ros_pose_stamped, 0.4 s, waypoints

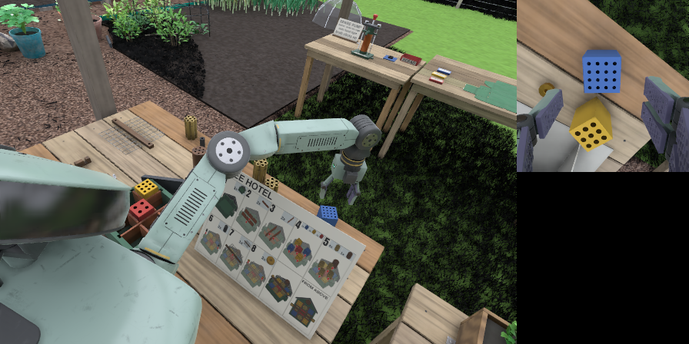R 792 -300 165, 1 0 -100, 35 -94 1, 78. Base. Camera 96 -261 821, 69 23 -68, 40 -91 10
pose: {position: {x: 0.7916, y: -0.2995, z: 0.1649}, orientation: {x: 0.984, y: 0.176, z: 0.003, w: 0.002}}
gripper: {position: 0.0777}
base: {forward: 0.0000, left: 0.0000, turn_left: 0.000}

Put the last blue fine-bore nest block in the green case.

pose: {position: {x: 0.7908, y: -0.2988, z: 0.0852}, orientation: {x: 0.984, y: 0.180, z: -0.002, w: -0.001}}
base: {forward: 0.0001, left: -0.0001, turn_left: 0.000}
